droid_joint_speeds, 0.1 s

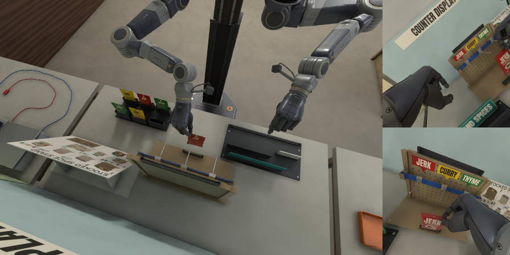R joints 22 77 -87 90 38 -69 90, 581 4 210, 11 31 -95, 98 -18 6, 0, tips 15 41 124, 17 54 125, 6 45 63, -10 42 56, -22 42 50. L joints 86 98 -98 115 62 -21 37, 515 294 296, 40 -10 -91, -88 23 -42, 9, tips 15 -30 124, 15 -64 126, 6 -44 74, -10 -40 66, -22 -39 60. Torso joints 594. Base. Camera 870 99 874, -42 -13 -90, -29 96 0

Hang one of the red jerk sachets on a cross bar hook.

[-0.72, 0.03, 0.14, -0.75, 0.02, 0.10, 0.00, 1.00, 0.000, 0.000, 0.000, 0.000, 0.000, 0.000, 0.000, 0.000, 0.000, 0.000, 0.000, 0.000, 0.000, 0.000, 0.000, 0.00, -0.02, 0.00, 0.00, -0.02, -0.01, 0.01, 0.91, 0.000, 0.000, 0.000, 0.000, 0.000, 0.000, 0.000, 0.000, 0.000, 0.000, 0.000, 0.000, 0.000, 0.000, 0.000, 0.004, 0.000, 0.000, 0.00]
